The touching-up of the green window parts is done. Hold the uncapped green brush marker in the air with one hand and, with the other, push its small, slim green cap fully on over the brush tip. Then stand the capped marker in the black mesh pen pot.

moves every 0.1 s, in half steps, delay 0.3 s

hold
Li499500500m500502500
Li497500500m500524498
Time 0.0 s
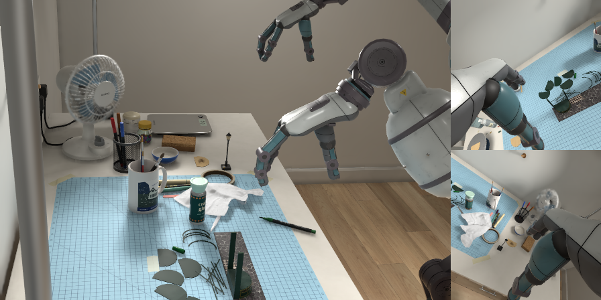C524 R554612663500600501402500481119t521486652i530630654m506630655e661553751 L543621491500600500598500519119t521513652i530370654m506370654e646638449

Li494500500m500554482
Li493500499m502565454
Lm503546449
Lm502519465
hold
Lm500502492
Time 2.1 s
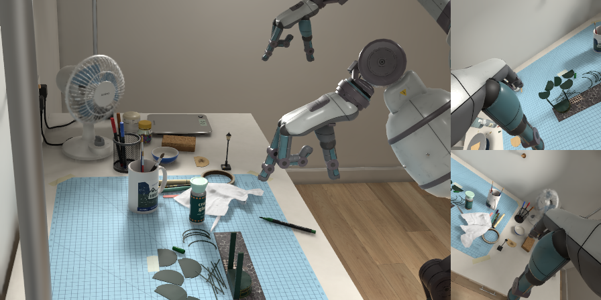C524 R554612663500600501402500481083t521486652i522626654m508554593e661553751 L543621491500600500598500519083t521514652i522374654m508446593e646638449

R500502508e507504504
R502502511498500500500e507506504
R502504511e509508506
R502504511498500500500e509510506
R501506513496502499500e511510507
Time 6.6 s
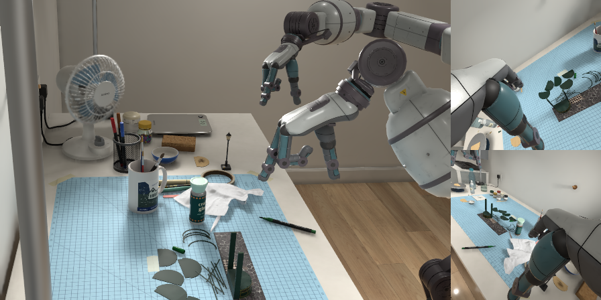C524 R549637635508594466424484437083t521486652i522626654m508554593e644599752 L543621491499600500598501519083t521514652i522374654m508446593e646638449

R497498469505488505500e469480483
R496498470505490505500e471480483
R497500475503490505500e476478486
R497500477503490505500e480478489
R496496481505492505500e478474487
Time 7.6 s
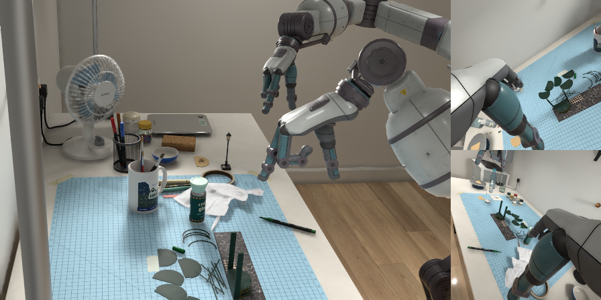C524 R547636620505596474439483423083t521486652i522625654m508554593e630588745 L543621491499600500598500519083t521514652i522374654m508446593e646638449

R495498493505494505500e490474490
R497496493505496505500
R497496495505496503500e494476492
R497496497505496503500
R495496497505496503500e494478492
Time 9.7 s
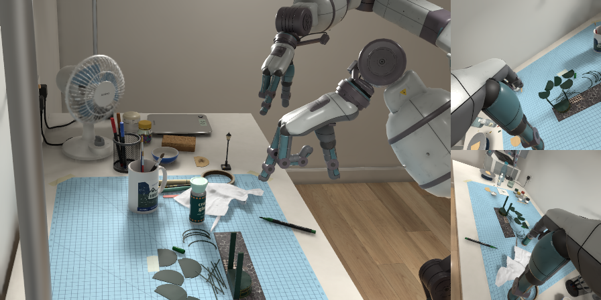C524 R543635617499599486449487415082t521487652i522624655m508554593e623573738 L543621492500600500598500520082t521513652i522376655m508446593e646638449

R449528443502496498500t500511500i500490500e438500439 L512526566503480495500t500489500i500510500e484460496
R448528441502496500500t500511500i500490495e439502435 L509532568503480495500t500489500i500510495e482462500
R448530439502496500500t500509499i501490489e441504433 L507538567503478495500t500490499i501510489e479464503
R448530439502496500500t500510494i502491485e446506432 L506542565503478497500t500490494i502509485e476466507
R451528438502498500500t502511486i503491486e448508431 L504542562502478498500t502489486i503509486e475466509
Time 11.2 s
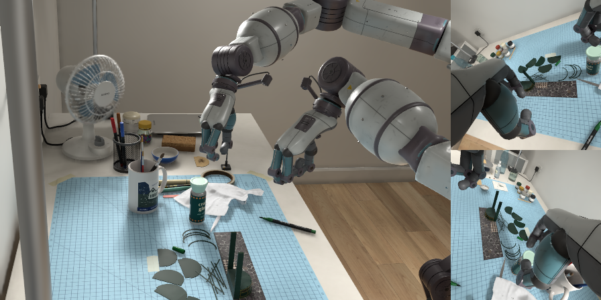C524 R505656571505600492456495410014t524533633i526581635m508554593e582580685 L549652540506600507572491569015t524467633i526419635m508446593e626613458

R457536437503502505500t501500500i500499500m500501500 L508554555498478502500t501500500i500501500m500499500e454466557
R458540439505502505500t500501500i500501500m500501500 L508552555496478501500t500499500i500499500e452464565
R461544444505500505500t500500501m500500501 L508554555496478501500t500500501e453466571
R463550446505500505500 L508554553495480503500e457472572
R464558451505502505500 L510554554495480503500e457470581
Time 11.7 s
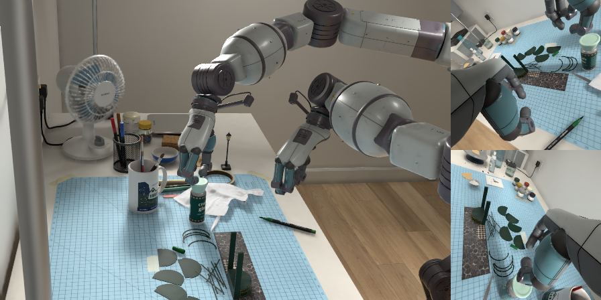C524 R493664554504600495457497410010t524536632i526578634m508554592e575587662 L551667554503600505557494582010t524464632i526422634m508446592e614604471

R470564458505502505500 L511552552494482501500e461472581
R478560470 L508546545496488501500e470492567
R484550482501500504500 L508538539498494500500m500501500e482512545
R490542490 L508530526
R493526494 L504518517
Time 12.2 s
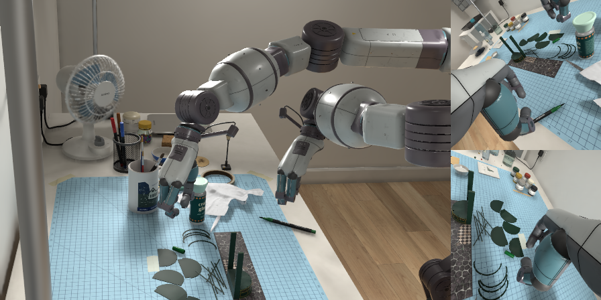C524 R484680539502600500456501410011t524536633i526581635m508554593e574602635 L553683570500600500539500592012t524464633i526419635m508445593e601596495

R496514499 L502508509
hold
hold
hold
R500502498 L498502498
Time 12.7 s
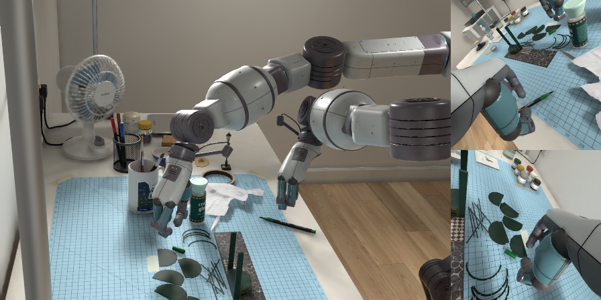C524 R481688537500600500456500410011t524536633i526581635m508554593e575607631 L554688575500600500538500593011t524464633i526419635m508446593e600599499

R508508494500502500500 L494510490
R515520487 L489520483
R516532485500502500500 L488534479
R513544487 L488542479
R508544492 L491544486
R505538497 L495538495
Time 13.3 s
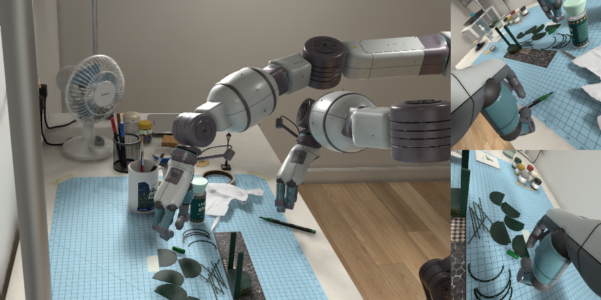C524 R483691535500600500455500411011t524536633i526581635m508554593e575609631 L553691573500600500538500593011t524464633i526419635m508446593e600601498

R502528500 L500530500
R500518500 L500520500
R500512500 L500514500
R502510500500502500500i500501501 L500508500i500500501
R502508500
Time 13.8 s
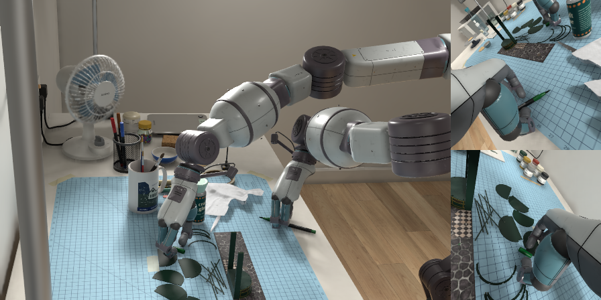C524 R485700534500600500455500411011t524536633i526580635m508554593e576614629 L551700570501600500538500593011t524464633i526419635m508446593e601606497

Ri499501502 L500506500
L500504500
Ri499502503
Li499499502
Ri499503503
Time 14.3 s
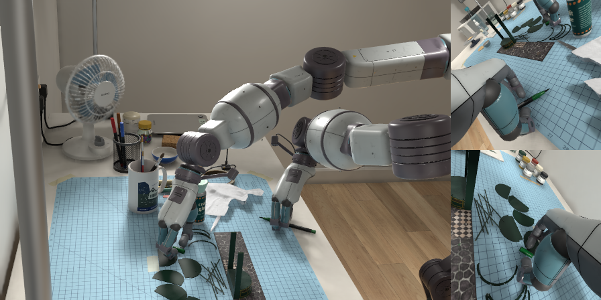C524 R485701534500600499454499411011t524536633i526580634m508554593e576614629 L551701570500600500538500593011t524464633i526420634m508446593e601607498

hold
hold
R498508502t500503500i500498501 Lt500497500i500503501
R498506502t500505500i500496501 Lt500495500i501505500
R500506502i501496501 L500504500
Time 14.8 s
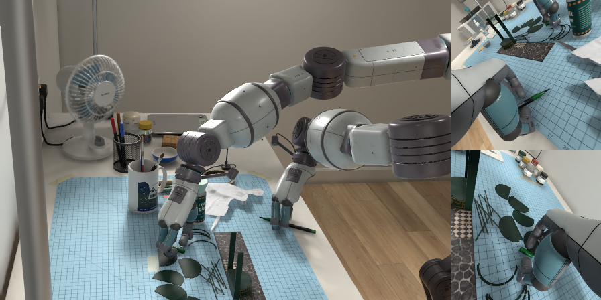C524 R485700534500600499454499411011t524536633i526580635m508554593e576614629 L551701570500600500538501593011t524464633i526420635m508446593e601607498

Rt500503500i501496501 Li501505500
Rt500502500i501496501 Lt500498500i500504501
R500504500t500503500i500495500 Lt500498500i500504501
Rt500503500i500495500 L500502500t500497500i500504501
Rt500504500i500495500 Lt500496500i501505501
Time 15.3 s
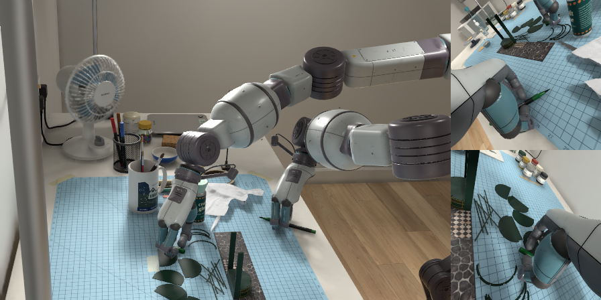C524 R485700534500600500454500411004t524540633i527575635m508554593e576614629 L551701570500600500538500593004t524460633i527425635m508446593e601607497

Rt500499499i500501500 Lt500496500i501505501
Rt500501498i500499499m500500498 L502502502t500500499i500500499
Rt500503498i500498498m500499496 Lt500498498i500501498m500500498
Lt500497498i500502498m500501496
Rm500500496 Li500503499
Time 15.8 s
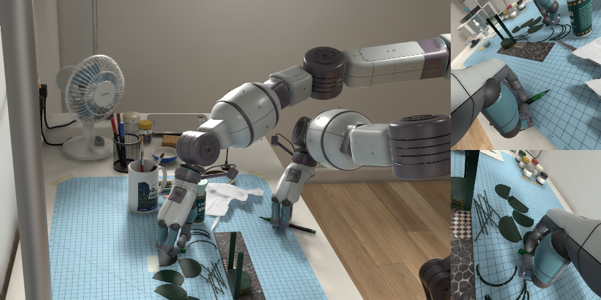C524 R485700534500600500454500411000t524543634i527570635m508554593e576614629 L551701570500600500538500593000t524456634i528431636m508446593e601607497

Rm500500496 Lm500500496
Rm500500496 Lm500500496
Rm500500496 Lm500500496
Lm500500496
R500500502m500501499 L500498500m500499498
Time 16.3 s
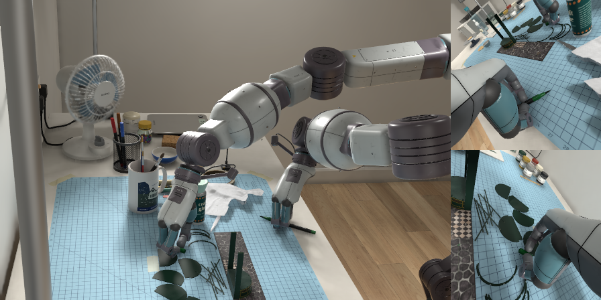C524 R485701534500600500454500411000t524544632i527570634m508554588e576614629 L551701570500600500538500593000t524456633i527431635m508447589e601607497

R500494502m500500502 L498494500m500499501
R500480502i501497499m500500503 L498484500t501497499i501503499m500499503
R502464500t501503499m500500503 L498474500t501496499i501504499m500500504
R501446504498498502500t501504499i501496499m500500502 L498462498502500502500i501504498
R504432509495496503500i501495498 L497450495503500505500t501495498i501505497e503468486
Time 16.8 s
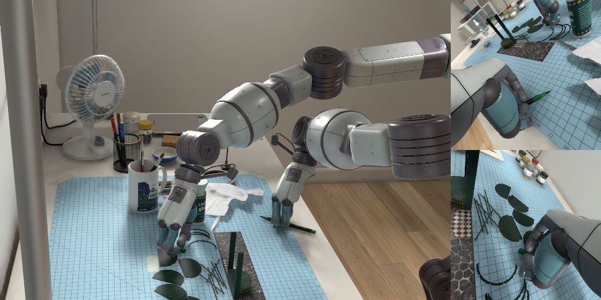C524 R485700534500600500454500411000t524544632i527570634m509554584e576614630 L551701570500600500538500593000t524456633i527431635m508446584e601607497

R506426518493496505500t501505498e492450556 L493444494503498505500t501494498i501506497
R507424522490494508500t501506498i501494497e495452569 L492442492505496507500i501507497
R510426529487492511500i501493497e498462582 L491446488506496510500t501493497m500500499
R511430531485490513500t501507497e501476586 L487446487508496512500t501492497i501508496
R512430536483490513500t501508497i501492496e506484590 L483448486509494514500
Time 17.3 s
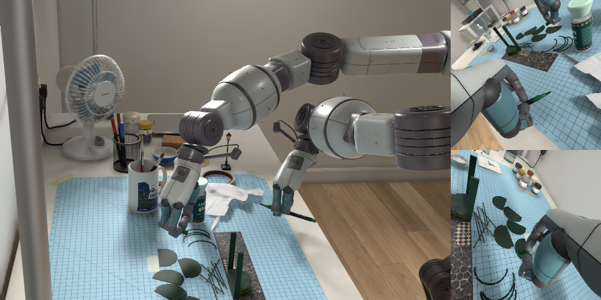C524 R486686536497600497456496410000t525544633i528569635m509554587e574604639 L550690570497600501537500593000t524455633i528431635m508446588e602600494

R516438538481488512500e510496591 L481450483509494514500t501491496i501509495
R516440538480488514500t501509496i501491495m500500499 L477454483509494514500
R517448541480488514500 L477458483511494515500t502490495i502510494m500500499
R517452541480488514500t501511495i501489494 L475462482511494517500
R519458541482488514500 L475464482511492517500t502489495i502511493
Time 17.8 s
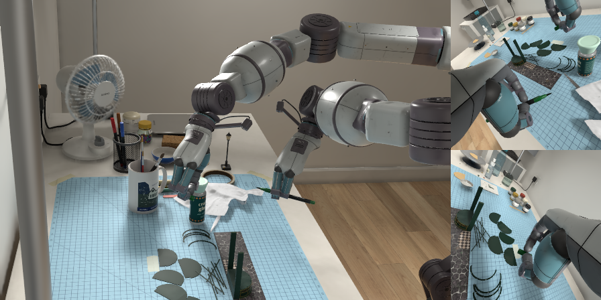C524 R488666544486597483465479409000t525544633i528569636m509554588e575597662 L546675566486599508533497594000t524455633i527432636m508446587e605594486

R522464540482488514500 L473468484511494517500e513488478
R522468540480488514500t502512494i503488493m500500499 L471470483511494517500t502488494i503512492m500500499
R524474538480488514500 L469474485509494516500
R527478537480488516500t502513494i503487492 L464476486509492516500t502487494i502514492
R527484535482490514500e534558551 L464478488509494514500
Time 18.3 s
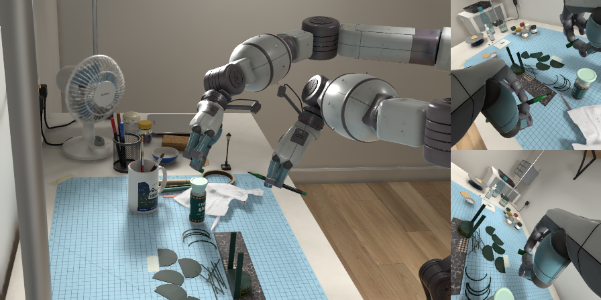C524 R494652555474589463481458411000t524545633i527569636m509554587e582606687 L538664561469594517528492596000t524455633i527432636m508446586e610590478

R526492529485490511500t501513493i499486491m500501499e530550540 L467484491509496512500t502487493i500514491
R524496520488492508500 L473490494506496510500
R522504511493496505500t502515492i497486491m500500499 L478496497t503485492i501515490m500500499
R515504505 L484496500
R508502502t505516491i497486491m500500499 L494498501
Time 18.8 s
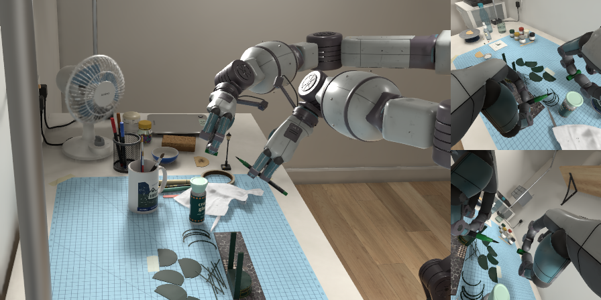C524 R500647563467579448496443418000t524545634i535567635m509555585e590619700 L528658559457587523524487596000t524454634i527432636m508446585e612591475

Lt503483491i504516489m500499499
hold
Rt504517491i503484489m500500499 Li504517488
R498504500500498498500 Lt503482490i504518488m500500499
R499506496500494492500t504518490i503483488
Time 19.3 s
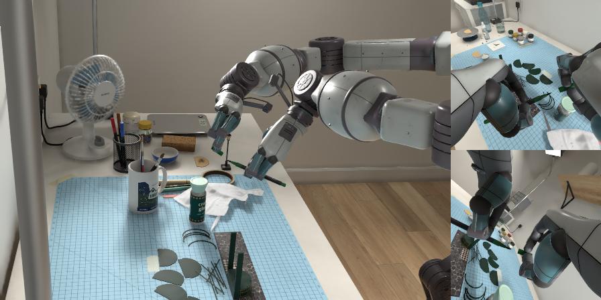C524 R503647564466577446497442419000t524545633i527568636m509555584e591621702 L526657558455587522523487596000t525454634i527432636m508446584e611591476

R499508494501492488500
R502510492501492488500t504519489i503482487m500500499 Lt503480489i504519487
R503508495500492490500
R505508495500494492500 Li504520486m500500499
R505504497501496496500t504521488i504481486 Lt503479488
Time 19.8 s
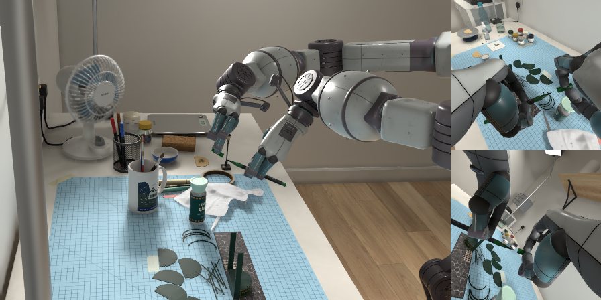C524 R503648563472579445497442419000t525545633i528568636m509555583e590622699 L526657558455587522523487596000t525454634i527432636m508445583e611591476

Li504521485
Ri504480485m500500499
Rt504522487i504479484 Lt504478487i505522484m500500499
hold
R502502500 Lt504477486i505523483
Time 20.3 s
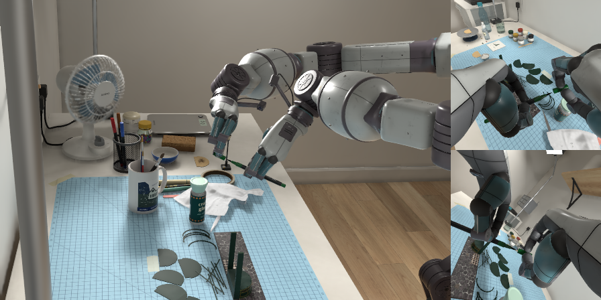C524 R505650562479580444498442418000t525545633i528568636m509555582e589623696 L526657558455587522523487596000t525454633i528432636m509445582e611591476

R504502501500502502500t505523486i505478483m500501499
R508502500
R510502500t505524486i505477483 Lt504475485i506524482m500500499
R511504498
R509504498t505525485i506476482m500500499
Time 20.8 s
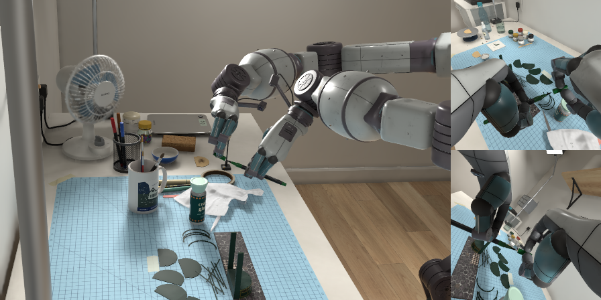C524 R505650562478580444498442418000t525545633i528568636m509555581e590623697 L526657558455587522523487596000t525454633i527432636m509445581e611591476

R509504496 Lt504474484i506525481m500499499
R511504496t505526484i506476481
R511504498e501494504 Lt504473483i506526480
R509502498t505527483i506475480
R509500498 Li506527479m500500499
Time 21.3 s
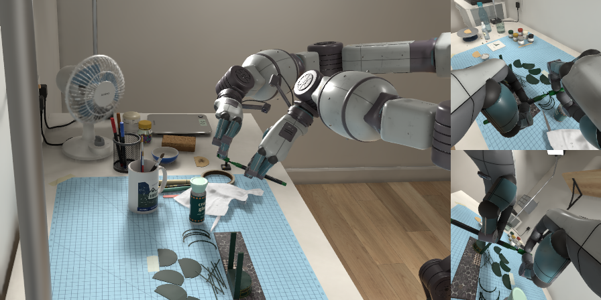C524 R507651562478580444498442418000t524545634i527568636m509556580e591624699 L526657558455587522523487596000t525454634i527432636m509445580e611591476

R511504498
R508504500i506474479m500500499
R511504498
R511504498
R509502498
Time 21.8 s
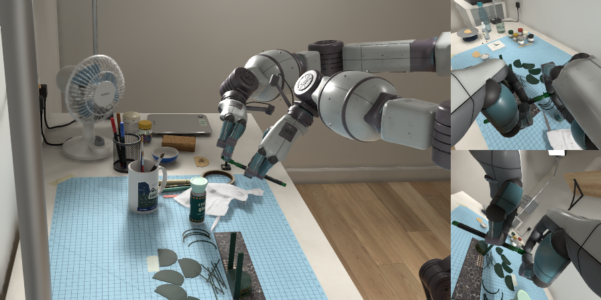C524 R510652561478580444498442418000t524545633i528568636m509556580e591623700 L526657558455587522523487596000t525454633i528432636m509444579e611591476

R509504498
R509504498
R509504496
R509504496
R511504496 Lt506473483i506527477
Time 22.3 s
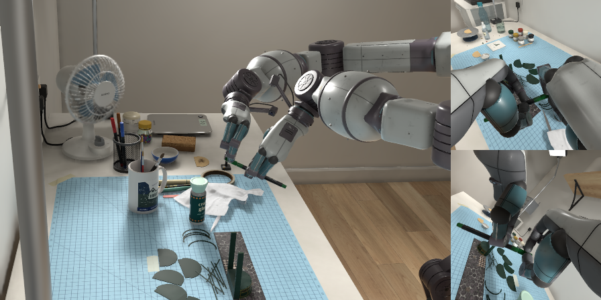C524 R512652561478580444498442418000t524545633i528568636m509556579e592623701 L526658558455587522524487596000t524454633i528432636m509444579e611591475

R513506495
hold
hold
R509504496
hold
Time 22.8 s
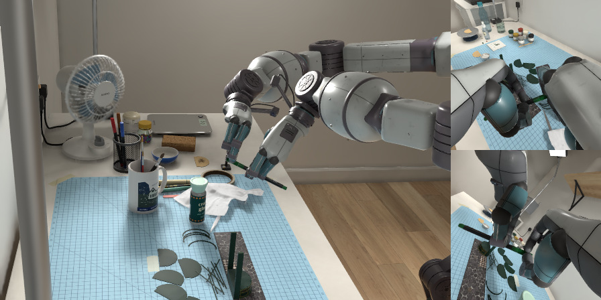C524 R513652561477580444498442418000t524545633i528568636m509556579e592623701 L527658558456587522524487596000t523453633i528432636m509444579e611591475

hold
R505502495
R501502496
R498500498
R496500499
R494498501
R494498501
hold
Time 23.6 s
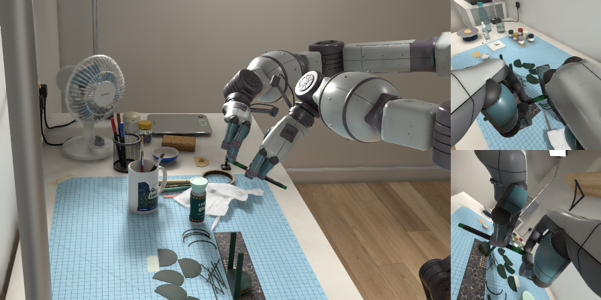C524 R513652561478580444498442418000t524545633i528568636m509556579e592623701 L526658558455587523524487596000t523453633i528432636m509444579e611591475

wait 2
Lt503486493i503516490
Lt501500500i500501500
Lt500501500i500499500
hold
Lt499501499i500499499
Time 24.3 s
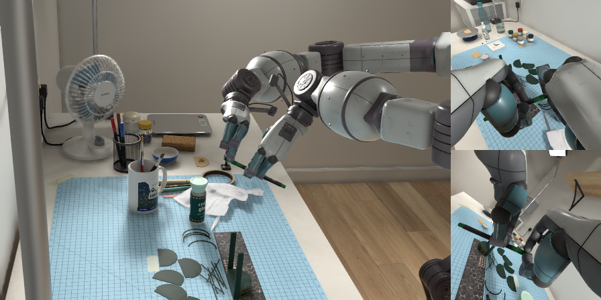C524 R512652561478580444498442418000t524545633i528568636m509556579e592624700 L526657558455587522523487596000t524454633i528432636m509444579e611591476

Lt500502500i500499500
Lt500505500i500495500m500500501
Lt500508500i499489499m500501506
Li498490498m500502509
Lt501503500i499495499m500502509
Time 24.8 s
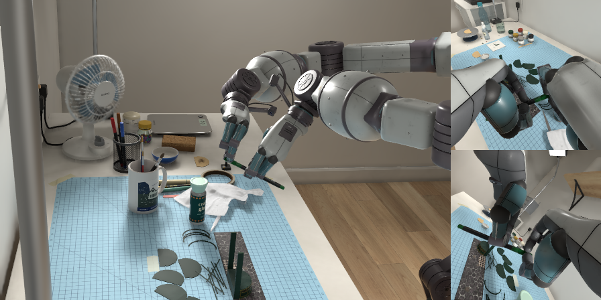C524 R511652561478580444498442418000t524545633i528568636m509556579e592624700 L526657558455587522523487596000t524456633i527429637m509444579e611591476

Li499500500m500500507
Li500502500m500499505
L505492497
L514476493e509484486
R495498505502500502500 L529460488e515474479
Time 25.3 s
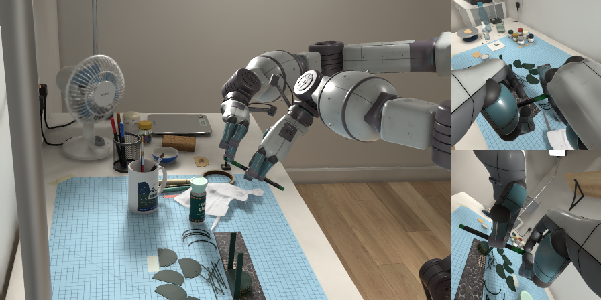C524 R511652561478580444498442418000t524545633i528568636m509556579e592624700 L526657558455587522523487596009t524463633i526420635m509446590e611591476

R489492514503500507500 L545450482e524468468
R477486528505502513500t506527484i506474478 L562446479e529470463
R466482542508504518500e504476517 L577452476e535474455
R455476553511504523500e505472522 L579464477e536480457
R445470563514504530500e509474525 L570476479e533484464
